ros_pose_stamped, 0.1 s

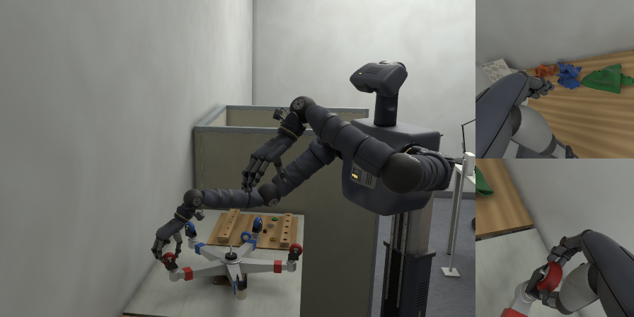R 692 -337 900, 1 0 -100, 100 3 1, 40, tips 14 19 124, 25 74 125, 6 75 125, -10 43 56, -22 42 51. L 546 96 1280, 0 0 -100, -100 0 0, 96, tips 15 12 123, 21 -106 124, 4 -106 125, -13 -107 122, -28 -104 102. Base. Camera 1134 1150 1672, -42 -87 -26, -90 43 0
right_pose: {position: {x: 0.6920, y: -0.3368, z: 0.8995}, orientation: {x: 0.696, y: 0.718, z: 0.003, w: 0.001}}
right_gripper: {position: 0.0400}
right_thumb: {thumb_x: 0.0144, thumb_y: 0.0193, thumb_z: 0.1242}
right_index: {index_x: 0.0250, index_y: 0.0738, index_z: 0.1255}
right_middle: {middle_x: 0.0058, middle_y: 0.0748, middle_z: 0.1249}
right_ring: {ring_x: -0.0097, ring_y: 0.0435, ring_z: 0.0555}
right_little: {little_x: -0.0220, little_y: 0.0421, little_z: 0.0506}
left_pose: {position: {x: 0.5461, y: 0.0957, z: 1.2796}, orientation: {x: 0.707, y: -0.707, z: 0.000, w: 0.000}}
left_gripper: {position: 0.0960}
left_thumb: {thumb_x: 0.0151, thumb_y: 0.0120, thumb_z: 0.1231}
left_index: {index_x: 0.0211, index_y: -0.1057, index_z: 0.1242}
left_middle: {middle_x: 0.0040, middle_y: -0.1062, middle_z: 0.1253}
left_ring: {ring_x: -0.0125, ring_y: -0.1069, ring_z: 0.1215}
left_little: {little_x: -0.0281, little_y: -0.1044, little_z: 0.1022}
base: {forward: 0.0000, left: 0.0000, turn_left: 0.000}

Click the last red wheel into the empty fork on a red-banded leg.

right_pose: {position: {x: 0.6910, y: -0.3370, z: 0.8982}, orientation: {x: 0.696, y: 0.718, z: 0.001, w: -0.001}}
right_gripper: {position: 0.0256}
right_thumb: {thumb_x: 0.0153, thumb_y: 0.0268, thumb_z: 0.1227}
right_index: {index_x: 0.0240, index_y: 0.0694, index_z: 0.1250}
right_middle: {middle_x: 0.0058, middle_y: 0.0704, middle_z: 0.1239}
right_ring: {ring_x: -0.0098, ring_y: 0.0437, ring_z: 0.0554}
right_little: {little_x: -0.0216, little_y: 0.0421, little_z: 0.0506}
left_pose: {position: {x: 0.5459, y: 0.0956, z: 1.2796}, orientation: {x: 0.707, y: -0.707, z: 0.000, w: 0.000}}
base: {forward: 0.0001, left: 0.0000, turn_left: 0.000}
